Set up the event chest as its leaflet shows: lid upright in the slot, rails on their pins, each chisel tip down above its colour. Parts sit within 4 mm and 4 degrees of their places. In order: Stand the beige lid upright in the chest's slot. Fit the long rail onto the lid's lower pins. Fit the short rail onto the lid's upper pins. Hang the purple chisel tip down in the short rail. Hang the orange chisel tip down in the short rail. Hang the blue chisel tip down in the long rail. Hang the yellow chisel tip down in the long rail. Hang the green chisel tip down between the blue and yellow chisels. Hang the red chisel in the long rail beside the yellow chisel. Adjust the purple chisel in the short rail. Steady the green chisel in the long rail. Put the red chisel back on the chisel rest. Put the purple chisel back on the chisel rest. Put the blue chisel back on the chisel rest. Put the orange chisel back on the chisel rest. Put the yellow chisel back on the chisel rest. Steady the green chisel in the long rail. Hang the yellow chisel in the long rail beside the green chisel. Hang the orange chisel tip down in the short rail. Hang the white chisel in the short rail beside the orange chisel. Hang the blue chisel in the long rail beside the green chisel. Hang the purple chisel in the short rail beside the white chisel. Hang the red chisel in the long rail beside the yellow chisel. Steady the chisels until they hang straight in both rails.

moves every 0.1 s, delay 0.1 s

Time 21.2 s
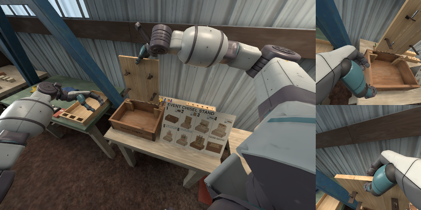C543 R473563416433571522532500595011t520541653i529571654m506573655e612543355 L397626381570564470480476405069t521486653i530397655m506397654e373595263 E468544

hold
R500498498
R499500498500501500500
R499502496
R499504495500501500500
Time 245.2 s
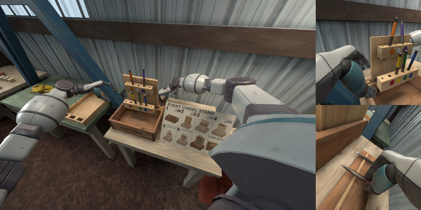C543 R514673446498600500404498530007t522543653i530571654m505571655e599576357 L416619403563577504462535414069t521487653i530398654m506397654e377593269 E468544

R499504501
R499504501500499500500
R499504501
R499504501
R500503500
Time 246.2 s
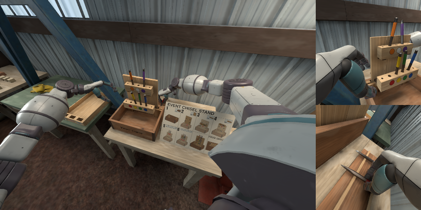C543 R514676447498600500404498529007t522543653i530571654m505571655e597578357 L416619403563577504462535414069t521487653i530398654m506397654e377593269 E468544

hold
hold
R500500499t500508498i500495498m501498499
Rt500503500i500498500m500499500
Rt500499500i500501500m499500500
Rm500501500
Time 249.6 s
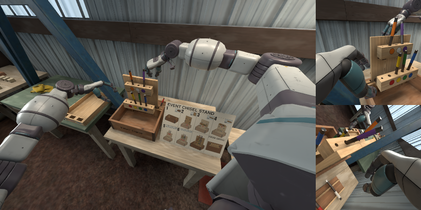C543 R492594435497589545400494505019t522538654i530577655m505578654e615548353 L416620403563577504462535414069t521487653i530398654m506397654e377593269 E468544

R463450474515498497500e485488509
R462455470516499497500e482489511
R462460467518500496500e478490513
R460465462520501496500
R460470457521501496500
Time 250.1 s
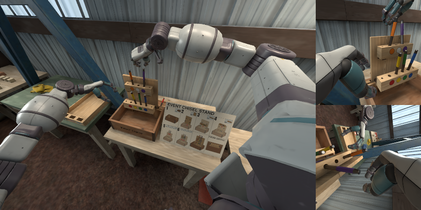C543 R474570422501573568400500502019t522538654i530577655m505578654e607542358 L416620403563577504462535414069t521487653i530398654m506397654e377593269 E468544

R463482450522502495500
R467493447523503495500e459501516
R471507445523504496500e456507516
R476519446522504496500e453513515
R483536451520504496500e454524513
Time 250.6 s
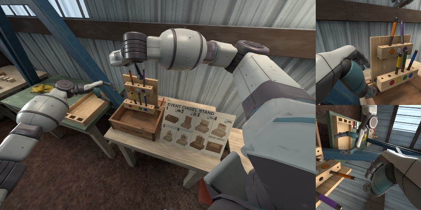C543 R456561399509542590400506507019t522538654i530577655m505578654e588542366 L416619404563577504462536414069t521487653i530398654m506397654e377593270 E468544

R489545459519504497500e457532510
R495556471517505497500e464537506
R499563482516505497500e470541502
R503567493514505497500e479541498
R505569501512504497500e485539495
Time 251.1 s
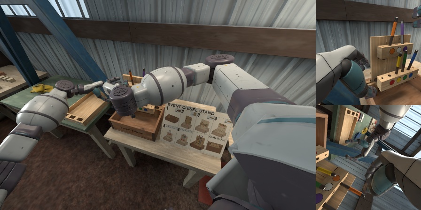C543 R452582381517511598402507516019t522538654i530577655m505578654e569557370 L416619403563577504462535414069t521487653i530398654m506397654e377593269 E468544

R505569509510504497500e490536494
R505566513509504497500e492533493
R506559514507503498500e494529493
R505550513506502498500e495523494
R504536511504502499500e496516496
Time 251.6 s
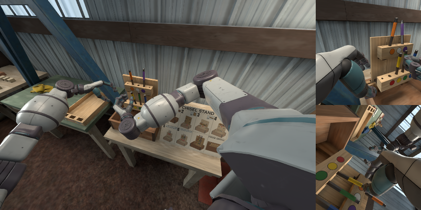C543 R454614385524493597403508525019t522538654i530577655m505578654e563575367 L416619404563577504462535414069t521487653i530398654m506397654e377593269 E468544

R503523508502501499500
R502511504
hold
hold
hold
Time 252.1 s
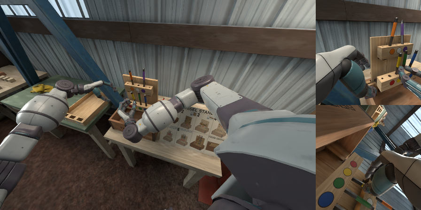C543 R456625388526489596404508527019t522538654i530577655m505578654e562580366 L416619403563577504462535414069t521487653i530398654m506397654e377593269 E468544

R501500503500500500500
R502500505
R503500509501501500500
R504500511
R505499513501500500500
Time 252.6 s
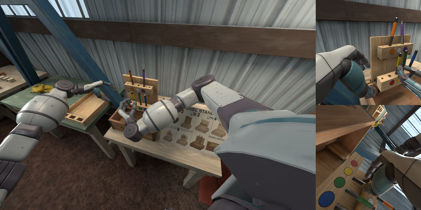C543 R456625390526488596404508527019t522538654i530577655m505578654e563580366 L416619403563577504462535414069t521487653i530398654m506397654e377593269 E468544

R504498512
R503499510
R501499507
R501500504
hold
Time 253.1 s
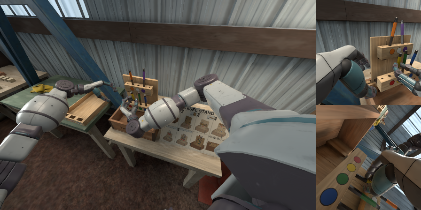C543 R458625395526488596404508527019t522538654i530577655m505578654e566579366 L416619403563577504462535414069t521487653i530398654m506397654e377593269 E468544

R500500500
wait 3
R500499500t500504500i500497500m500497500
R500498500t500506500i500495500m500496500
R501497500t500506500i500495500m500496500
R500495500t500506500i500495500m500495500e500495502
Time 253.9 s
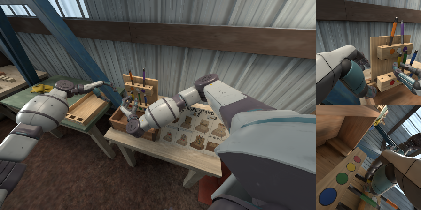C543 R458624396526488596404508527013t522542654i530575655m505575654e566578366 L416619403563577504462535414069t521487653i530398654m506397654e377593269 E468544

R500489500t500501500i500499500e500492502
R499482499499501501500t500503499i500498499m501500500e500491503
R500476499498502502500t500508497i500495498m501500499e501491502
R500474500497504503500t500512496i500493498m500499499e500492502
R501474502497505505500t500512496i500492497m500497498e499493502
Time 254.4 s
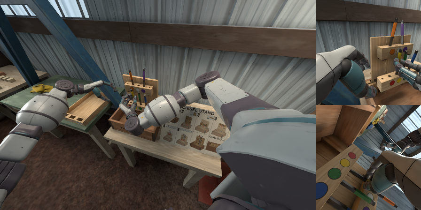C543 R458618395527489596404507528009t522544654i530573655m506573655e567575367 L416619403563577504462535414069t521487653i530398654m506397654e377593269 E468544

R502479504496506506500e498495501
R503488503496506505500t500510497e498498501
R502492503497504504500
R501497501
hold
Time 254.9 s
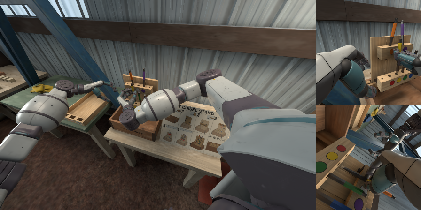C543 R459609397536498593407501536007t522545653i530572654m506573654e566573368 L416619404563577504462535414069t521487653i530398654m506397654e377593269 E468544

hold
hold
R500501500501500500500
R499502499502500501500t501509497i499494498
R499503499503500501500m500497499
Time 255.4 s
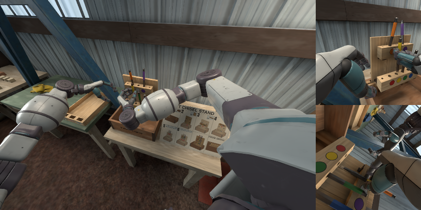C543 R460609397537498593407500537007t522545653i530572654m506573654e567573368 L416619404563577504462535414069t521487653i530398654m506397654e377593269 E468544

R500503499503500501500t501508498
hold
Rt500508498i500495499
hold
hold
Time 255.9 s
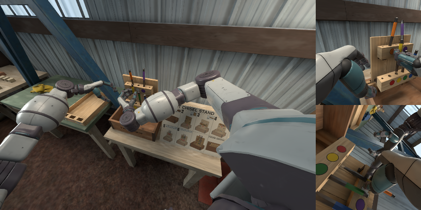C543 R460610396537495593407498537008t522545653i530573654m506573654e566574367 L416619403563577504462535414069t521487653i530398654m506397654e377593269 E468544

R499500500499500499500
R499500500498500499500
R499500500498499499500m500498499
R500501500498499498500
hold
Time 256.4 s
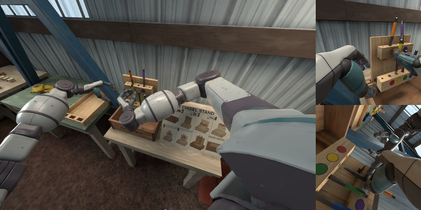C543 R459610397536497593407500536008t522545653i530573655m506573654e566574367 L416619403563577504462535414069t521487653i530398654m506397654e377593269 E468544

R500499500499500500500
R500499500
hold
hold
R501501500
R501502500
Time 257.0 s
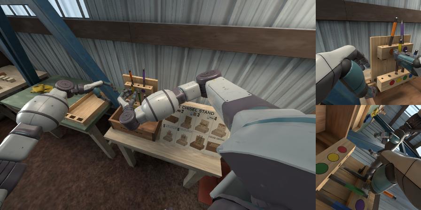C543 R459610397536498593407501536008t522545653i530573655m506573654e567573367 L416619403563577504462535414069t521487653i530398654m506397654e377593269 E468544

R501504500500501501500
R500506499
R500508500
R500510500
R500511501e498502500
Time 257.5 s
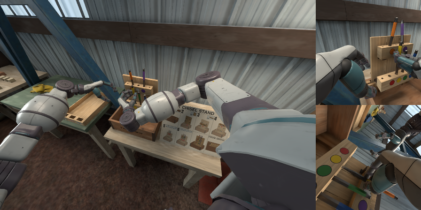C543 R460613396537498593407500537008t522545653i530573655m506573654e566575367 L416620403563577504462535414069t521487653i530398654m506397654e377593269 E468544

R500513500
R500512500
R500513500
R501510500
R501507500
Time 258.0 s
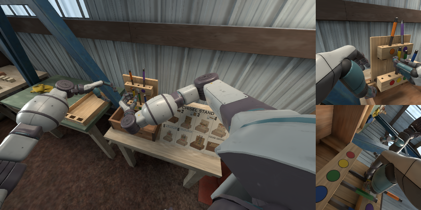C543 R460619397537498593407500537008t522545653i530573655m506573654e565578366 L416619403563577504462535414069t521487653i530398654m506397654e377593269 E468544

R500503500
hold
hold
hold
R500502499
R499505499499499499500
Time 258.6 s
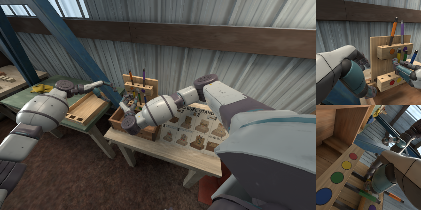C543 R460621397537498593407500537008t522545653i530573655m506573654e565579366 L416619403563577504462535414069t521487653i530398654m506397654e377593269 E468544

R499506499
R499505499
hold
R500502499t500505499i500496499m500499500
R500501500t500502500i500498500
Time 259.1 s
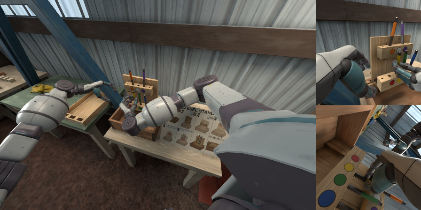C543 R459623396536499593407501536008t522545654i530573655m506573654e565580366 L416619403563577504462535414069t521487653i530398654m506397654e377593269 E468544

Rt500499500i500501500m500501500
hold
Ri500501500m500501500
Rt500499500i500501500m500501500
Rt500497500i500503500m500503500
Rt501496500i500504500m500504500
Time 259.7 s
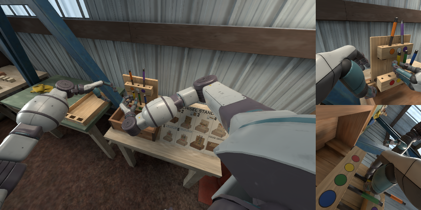C543 R459624396536499593407501536012t522542654i530575655m506575654e565580366 L416620403563577504462535414069t521487653i530398654m506397654e377593269 E468544

Rt500496500i500503500m500502500
hold
Rt500499499i500500499m500499500
R499500497
R498500494
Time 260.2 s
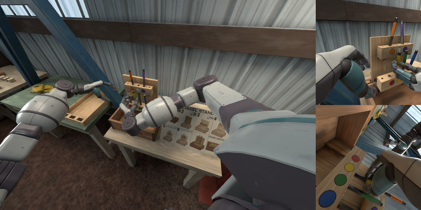C543 R459624396536499593407501536019t522538653i530578655m506577654e565580366 L416619403563577504462535414069t521487653i530398654m506397654e377593269 E468544

R496500488500499500500t499500500e493500501
R494498484501498500500
R494493480501495499500
R494486481501492499500
R496472486502491499500
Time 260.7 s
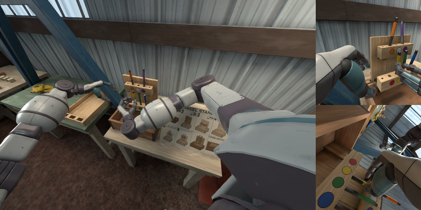C543 R457623390533498595405502533019t521538653i530578654m506577654e563580366 L416619403563577504462535414069t521487653i530398654m506397654e377593269 E468544

R498461493503492500500e514476505
R499451505504495501500e513471506
R500448515506498502500e512472505
R500452522506501502500e509477504
R501459523506503502500e507481503
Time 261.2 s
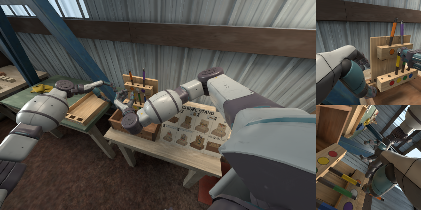C543 R455602389522492597402500522019t521538653i530578654m506577654e569569368 L416619403563577504462535414069t521487653i530398654m506397654e377593269 E468544

R501471520504503502500e504487502
R502482515503502502500e503492501
R501493508
hold
R500499500
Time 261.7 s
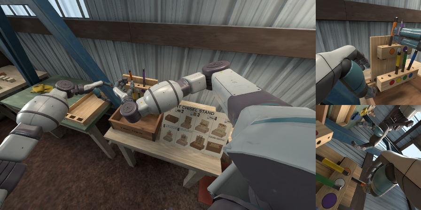C543 R456589397526487596403495525019t521538653i530578654m506577654e571563369 L416620403563577504462535414069t521487653i530398654m506397654e377593269 E468544

hold
hold
R501500503
R502500506501500500500
R503499509502500499500
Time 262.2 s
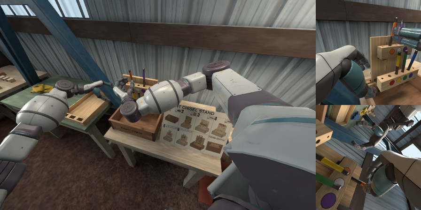C543 R456589398525487596403495525019t521538653i530578654m506577654e571563369 L416619403563577504462535414069t521487653i530398654m506397654e377593269 E468544

R503498511
R503498512501500500500
R503498512
R503499510
R502498508
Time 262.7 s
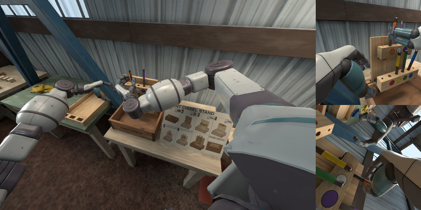C543 R458588404526485595403495525019t521538653i530578654m506577654e574562369 L416619403563577504462535414069t521487653i530398654m506397654e377593269 E468544

hold
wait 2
R500500500t500501500m500499500
R500499500t500504500i500496500m500496500
R500497500m500496500
R500494500t500504500i500496500m500496500
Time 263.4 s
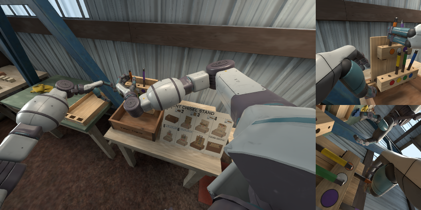C543 R458587405526485595403495525016t521540653i530577654m506576654e575561368 L416619403563577504462535414069t521487653i530398654m506397654e377593269 E468544

R500489499t500504500i500496500m500495500e501492501
R500483499499500500500t500499500i500496500m500499500e502488501
R500476499497500499500i500496500m500501500e504485501
R500473501496500499500t500504499i500500499m500499499e505484501
R499476503493500499500t501509498i500498499m500497499
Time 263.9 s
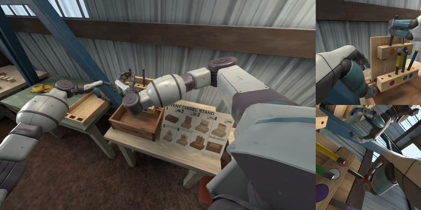C543 R458581405525486596403496525011t521541653i530571655m506572655e576557369 L416619404563577504462535414069t521487653i530398654m506397654e377593269 E468544

R498478506491500499500t501513497i500496498m500496499
R499484507492500499500t500511497i500494498
R499491505495500499500m500496498
R500498503497500499500t500509497
R500498501499500500500
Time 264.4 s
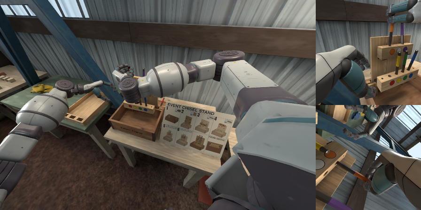C543 R458572407525497597403501525007t522544653i530572654m505572655e578551369 L416619403563577504462535414069t521487653i530398654m506397654e377593269 E468544

hold
hold
R500495499
R501490499t500508498i499495499
R501484498t499507498m501497499
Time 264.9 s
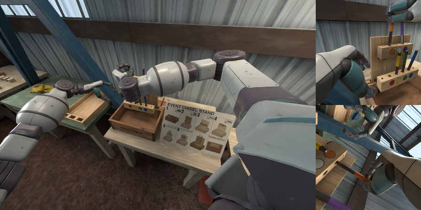C543 R458571407525498597403501525007t522544653i530572654m505571654e578550369 L416619403563577504462535414069t521487653i530398654m506397654e377593269 E468544

R501483498e501490500
R501484498i500496498e500490500
R500488500
R500494500t499507498
Rt499506498
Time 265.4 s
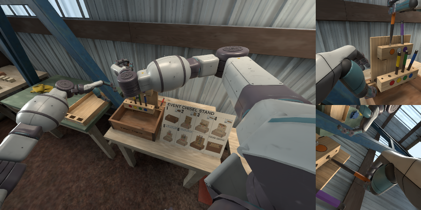C543 R458564407525498597403501525008t522544653i530572654m506572654e579547369 L416619403563577504462535414069t521487653i530398654m506397654e377593269 E468544

hold
R500499500i500497499
hold
hold
R500500501
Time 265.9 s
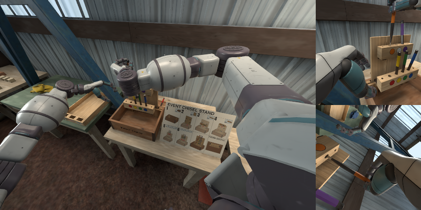C543 R458563407525498597403501525008t522543653i530572654m506571654e579546369 L416619403563577504462535414069t521487653i530398654m506397654e377593269 E468544

R499501502
R499501503499500499500
R499502503
R499502502
R499505501
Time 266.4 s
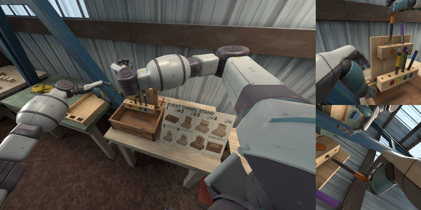C543 R458564408525499597403502525008t522543653i530572654m506571654e579546369 L416619403563577504462535414069t521487653i530398654m506397654e377593269 E468544

R500508500
R500510500
R500511500
R500512500
R500513500e500503500
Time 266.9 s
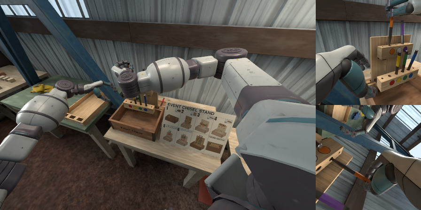C543 R458568408525499597403502525008t522543653i530572654m506571654e579549369 L416619403563577504462535414069t521487653i530398654m506397654e377593269 E468544

R500513500
R500509500
R500508500
hold
hold
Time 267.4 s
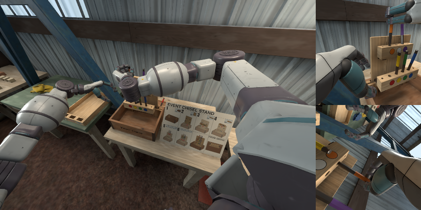C543 R458574408525498597403502525008t522543653i530572654m506571654e578551369 L416620403563577504462535414069t521487653i530398654m506397654e377593269 E468544

hold
R501502500499499499500
R502504500
R502505500
R501505499
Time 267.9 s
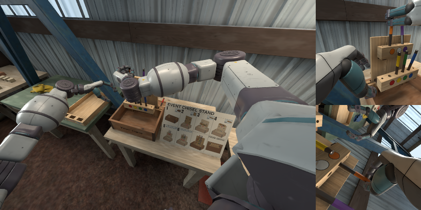C543 R458575408524499597403503524008t522543653i530572654m506571654e579551369 L416619403563577504462535414069t521487653i530398654m506397654e377593269 E468544

R500504499499500499500
Rt499504499i500498500
R500500500500500500500t500501500i500499500m500499500
R500500500t500499500i500500499m500501500
Ri500501500
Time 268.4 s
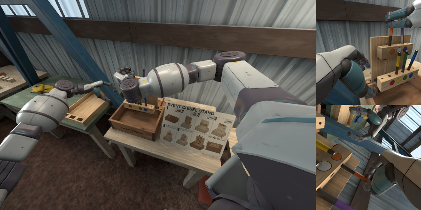C543 R458576408524499597403504524009t522543653i530572654m506572655e579552369 L416619403563577504462535414069t521487653i530398654m506397654e377593269 E468544

Rt500499500i500501500m500501500
Ri500501500m500502500
Rt500497500i500503500m500503500
Rm500503500
Rm500504500
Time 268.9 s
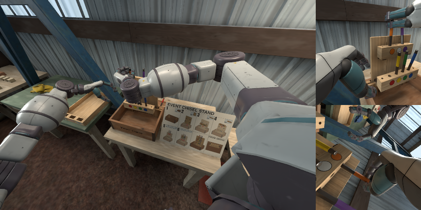C543 R458576408524499597403504524015t522540653i530575654m506575654e579552369 L416619403563577504462535414069t521487653i530398654m506397654e377593269 E468544

Ri500501500
Rt500499500i500501500
R499500498
R499500494i500501500
R497500487
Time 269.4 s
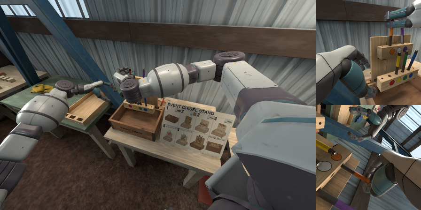C543 R458576408524499597403504524019t522538653i530577654m506578654e579552369 L416619403563577504462535414069t521487653i530398654m506397654e377593269 E468544

R497501482t499500500m500499500
R499502477499501501500t500503500i500499500e491501502
R505505476497502501500t500501500i500500501e494501501
R516508480495503502500e505503499
R527513487494504503500t500499500e519506495
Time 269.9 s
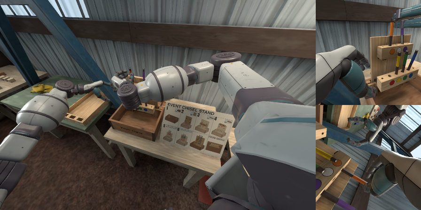C543 R459578398525502597403503525017t522540653i530578655m506577654e576553369 L416619404563577504462535414069t521487653i530398654m506397654e377593269 E468544

R536515495492503504500e532505491
R538513500492502504500i500499499e540501488
R532512502493500503500e537500488
R521507503495499503500
R510503502
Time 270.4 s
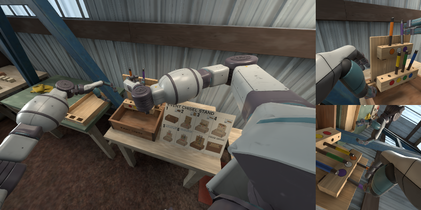C543 R474585395527516595404501528018t522539653i530577654m506577654e591554364 L416619403563577504462535414069t521487653i530398654m506397654e376593269 E468544

hold
hold
hold
R501500503
R502501506
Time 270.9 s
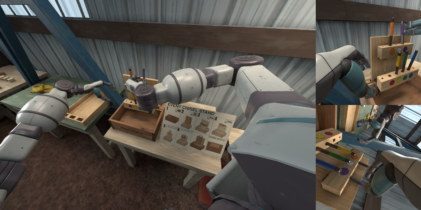C543 R476585396527517595404500527018t522539653i530577654m506577654e595554363 L416619403563577504462535414069t521487653i530398654m506397654e377593269 E468544

R502502510500501500500
R502503512
R503502514
R504502514
R503502511
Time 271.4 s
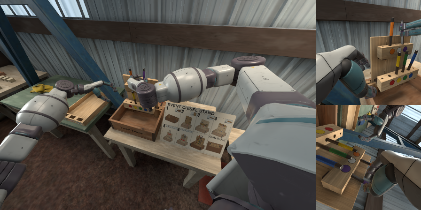C543 R478586401528517594404500528018t522539653i530577654m506577654e597554362 L416619403563577504462535414069t521487653i530398654m506397654e377593269 E468544

R502502507
hold
hold
hold
Rt500503500i500498500m500497500
Rt500504500i500496500m500495500
